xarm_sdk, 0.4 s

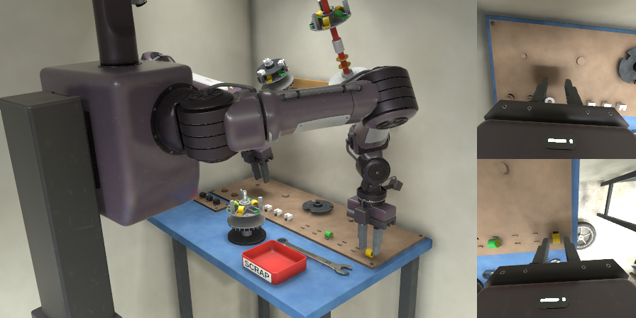R 531 -266 887, -1 0 -100, -12 -99 0, 30. L 663 211 924, 21 -2 -98, -12 -99 0, 34. Base. Camera -411 -786 1472, 66 68 -31, 70 -71 -5
right.set_servo_cartesian([531.1, -266.1, 886.9, 179.7, 0.4, -7.1])
right.set_gripper_position(231)
left.set_servo_cartesian([663.0, 211.4, 923.7, -179.9, -12.3, -7.1])
left.set_gripper_position(262)
base.move(0.0, 0.0, 0.0)

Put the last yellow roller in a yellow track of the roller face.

right.set_servo_cartesian([531.2, -266.4, 883.2, 179.8, 0.1, -7.1])
left.set_servo_cartesian([662.9, 211.3, 923.8, -179.8, -12.3, -7.1])
base.move(-0.1, 0.1, 0.0)
